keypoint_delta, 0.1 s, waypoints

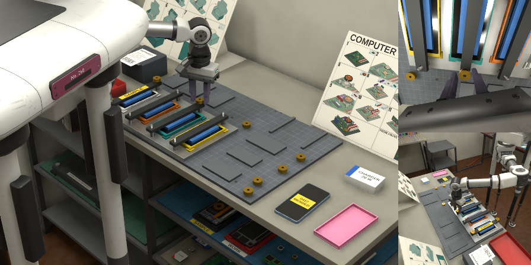R -13 1009 1761, 0 100 1, -90 -1 43, 33. Base. Camera 1929, -1 54 84, 100 2 0

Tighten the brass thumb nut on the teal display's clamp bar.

R500500499506500528496501474 B500500500
